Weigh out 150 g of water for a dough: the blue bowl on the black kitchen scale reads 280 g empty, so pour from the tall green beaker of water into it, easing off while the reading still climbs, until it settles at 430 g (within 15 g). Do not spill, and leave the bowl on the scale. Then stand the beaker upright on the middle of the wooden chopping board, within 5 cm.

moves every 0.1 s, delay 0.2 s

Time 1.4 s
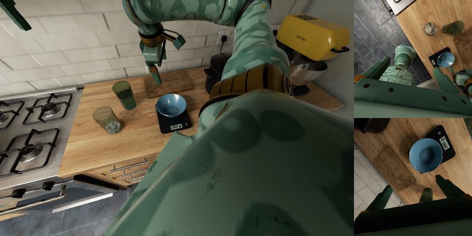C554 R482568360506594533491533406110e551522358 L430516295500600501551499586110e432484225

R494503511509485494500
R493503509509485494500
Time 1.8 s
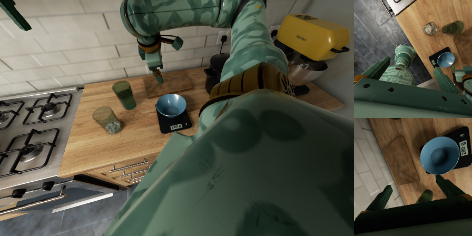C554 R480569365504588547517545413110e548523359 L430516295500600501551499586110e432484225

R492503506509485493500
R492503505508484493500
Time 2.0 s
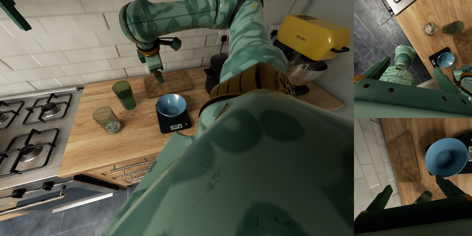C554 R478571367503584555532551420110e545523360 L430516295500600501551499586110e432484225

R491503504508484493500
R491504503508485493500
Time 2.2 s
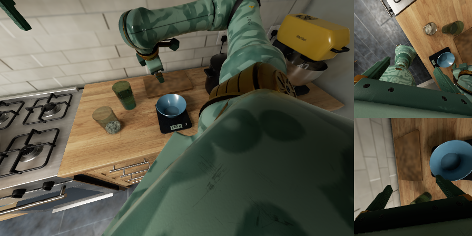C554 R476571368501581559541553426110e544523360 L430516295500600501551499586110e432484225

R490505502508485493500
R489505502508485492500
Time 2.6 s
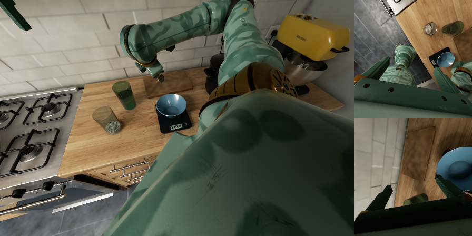C554 R472573369495573568563555445110e542524361 L430516295500600501551499586110e432484225

R489508498508484493500
R488508498508485493500
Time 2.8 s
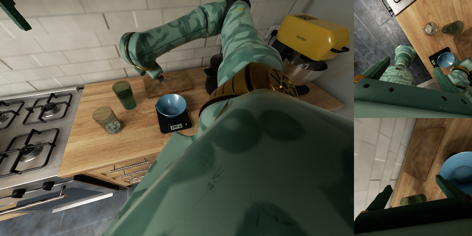C554 R469575370492569572572554456110e540525361 L430516295500600501551499586110e432484225

R488509497508485492500
R487510496508485492500
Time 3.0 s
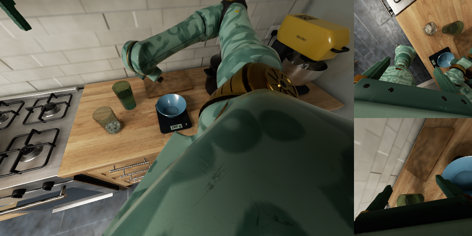C554 R467577369487565574580552469110e538526361 L430516295500600501551499586110e432484225

R487511495508485492500
R487513494508485493500
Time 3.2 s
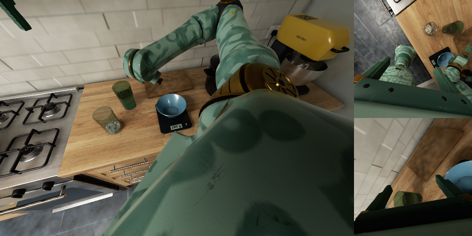C554 R464579369482562577586548481110e536527362 L430516295500600501551499586110e432484225

R487513493509484493500
R487514493509485493500
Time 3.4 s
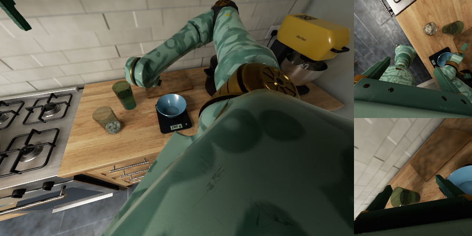C554 R461582368477558578590543494110e533528362 L430516295500600501551499586110e432484225

R486515492509485492500e489511501
R486517491509485492500e489517500
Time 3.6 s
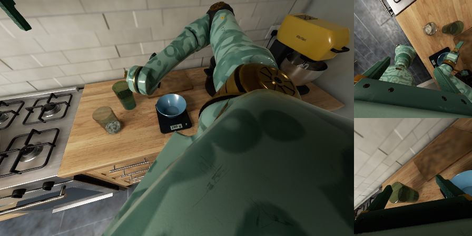C554 R457586366470553579592537511110e529531362 L430516295500600501551499586110e432484225

R486518490509485493500e490517500
R486519489509485494500e488515499
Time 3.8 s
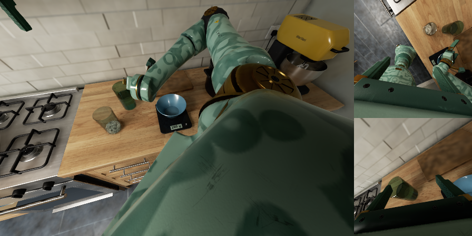C554 R455589364465551579593531520110e528533362 L430517295500600501551499586110e432484225

R487519488510485493500e490517499
R487520487510485493500e490519498
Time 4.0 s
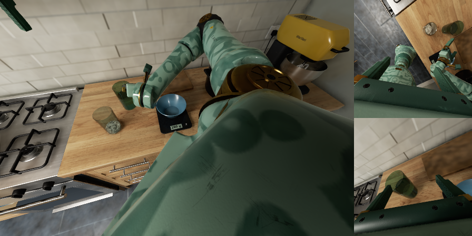C554 R452593362459547578591525533110e526536362 L430516295500600501551499586110e432484225

R487521487510486494500e489520497
R489520487510487495500e490518497
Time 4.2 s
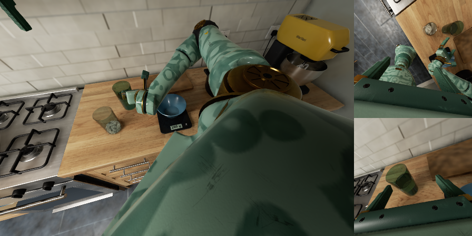C554 R449597360453544577588517544110e523540362 L430517295500600501551499586110e432484225

R491517488509489495500e491515497
R494512491506492496500e496512498
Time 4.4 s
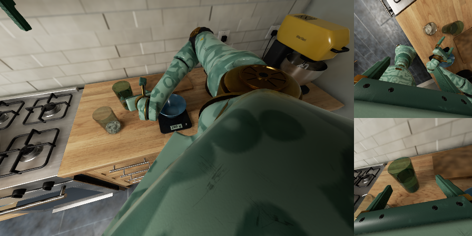C554 R446602357447540575584509554110e520544361 L430516295500600501551499586110e432484225

R496508494504495498500e499509499
R498504497502497499500e501506499
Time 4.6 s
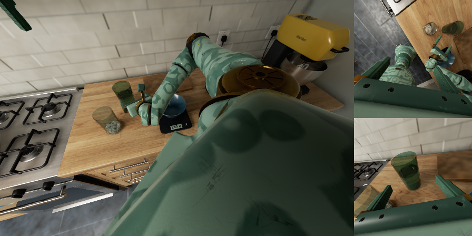C554 R444605354443537573579502561110e518548361 L430517295500600501551499586110e432484225

Re501501500
hold
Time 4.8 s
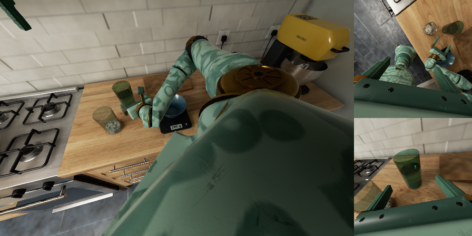C554 R443607353441536572577500563110e518550360 L430516294500600501551499586110e432484225

hold
R498502502
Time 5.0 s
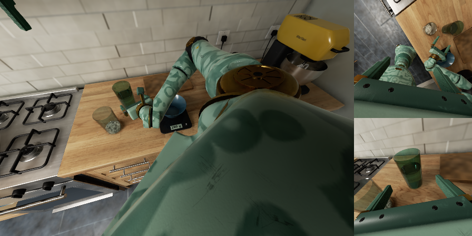C554 R443607353441536572577500564110e518550360 L430516295500600501551499586110e432484225

R495504505
R489508510
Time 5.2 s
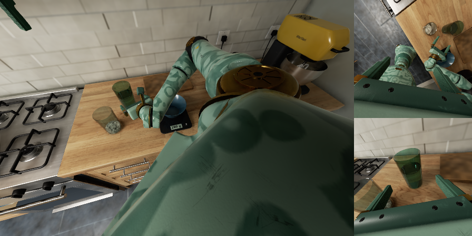C554 R443607353441536572577500564110e518550360 L430516295500600501551499586110e432484225

R483512515
R479515519
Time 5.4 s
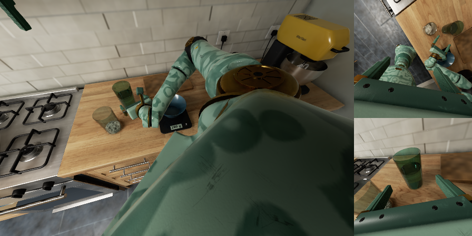C554 R441608355441536572577500564110e517550360 L430516295500600501551499586110e432484225

R477516522
R476515525e490506496
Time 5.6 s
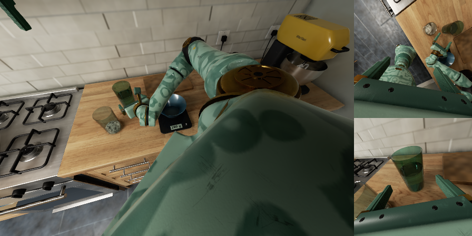C554 R437612359441536572577500564110e515550360 L430516295500600501551499586110e432484225

R478513526e490506496
R481511525e489501497
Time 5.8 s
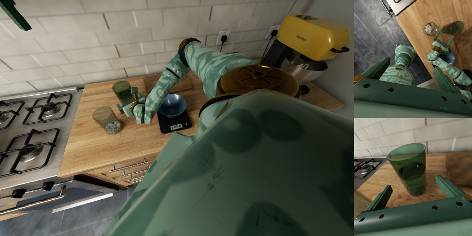C554 R430616365441536572577500564110e511552359 L430517295500600501551499586110e432484225

R483507522
R488503515
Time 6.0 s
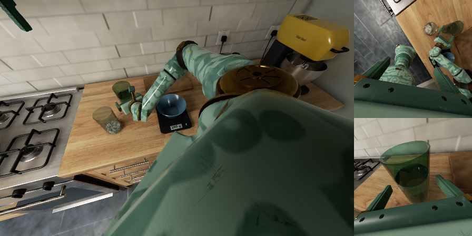C554 R427618370441536572577500564110e510552358 L430517295500600501551499586110e432484225

R493501508
R497500504
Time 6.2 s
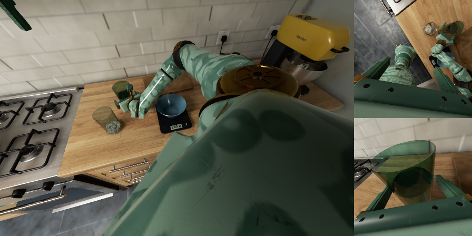C554 R423619374441536572577500564110e507552357 L430516295500600501551499586110e432484225

hold
hold
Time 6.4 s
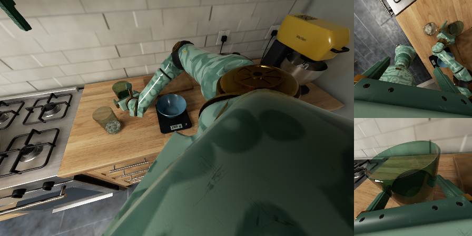C554 R422620376441536572577500564110e506552357 L430516295500600501551499586110e432484225

R500500500500500500460
R501500500500500500460
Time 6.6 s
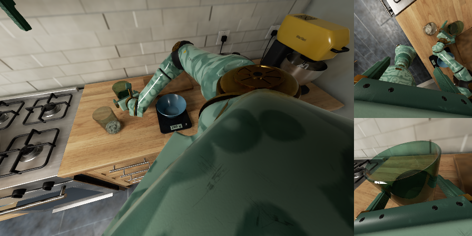C554 R422620376441536572577500564110e506552357 L430516295500600501551499586110e432484225

R501499499500500500460
R500499499500500500490
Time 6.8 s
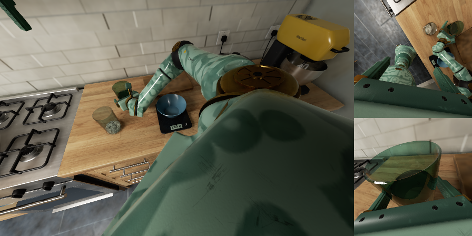C554 R422620376441536572577500564083e506552357 L430516295500600501551499586110e432484225

R500499499501500500490 L501500499
R500499499501500500490
